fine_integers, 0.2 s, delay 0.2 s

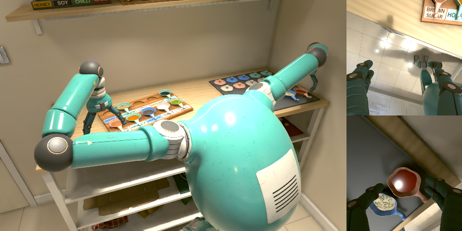R 186 -807 911, 3 0 -100, -89 -45 -2, 87, tips 0 -52 145, 12 52 146, -12 52 146. L 323 359 1056, 1 0 -100, 0 -100 0, 126, tips 0 75 145, 12 -74 147, -12 -74 147. Base. Camera -418 534 1578, 69 -46 -56, -57 -82 -4
18607,-80688,91116,-26586,16429,-323,8694,0,-5238,14516,1152,5160,14634,-1151,5173,14637,32295,35902,105569,-31383,-28,-92,12610,0,7513,14545,1152,-7406,14654,-1151,-7407,14654,0,0,0

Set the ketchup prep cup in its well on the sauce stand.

18638,-80578,89310,-26514,16545,-324,7704,0,-4926,14571,1152,4343,14632,-1151,4256,14635,32318,35889,105565,-31381,-27,-89,12610,0,7513,14545,1151,-7406,14654,-1152,-7407,14654,4,21,0
